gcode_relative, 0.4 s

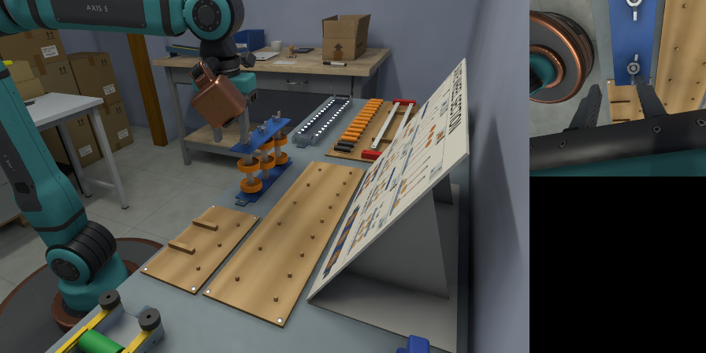R 520 122 139, 0 0 -100, 99 14 0, 47. Camera 869 -404 397, -41 77 -49, 90 43 -6

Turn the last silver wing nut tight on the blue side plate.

G91 G1 X-15.2 Y25.9 Z0.0 A0.0 B0.0 C0.0 S45.9
